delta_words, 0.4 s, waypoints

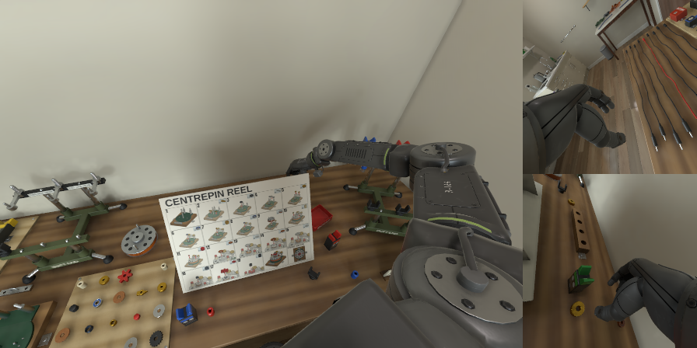R 139 559 559, -1 100 0, -86 0 52, 26, tips 12 12 105, 13 66 105, 5 36 62, -9 34 55, -18 33 50. L -800 431 -71, 0 100 -1, 82 0 57, 44, tips 12 -11 105, 20 -67 105, 6 -68 105, -8 -34 55, -18 -33 50. Base. Head -30 43. Camera 1479, 0 68 73, 100 0 0

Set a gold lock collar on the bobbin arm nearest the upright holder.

R right 9 down 57 near 14 tipaway 0 close 2t500501500i500499500m500500500r500500500l500500500 L right 0 open 1t500500500i500500500m500500500r500500500l500500500 B500500500 E500500
